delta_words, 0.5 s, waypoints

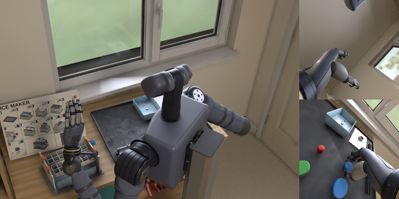R 233 1508 1592, 0 100 0, -42 0 91, 26, tips 16 26 124, 24 66 125, 6 67 125, -10 40 62, -21 40 56. L -271 943 1067, -36 -47 81, -49 83 26, 96, tips 15 12 123, 21 -106 124, 4 -106 125, -13 -107 122, -28 -104 102. Base. Camera 1532, 2 64 77, 100 -3 0

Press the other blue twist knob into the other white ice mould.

R left 3 up 19 tipnear 1 tipleft 1 close 14t500512497i499493498m500493498r500500496l500501496 L right 0 B500500500
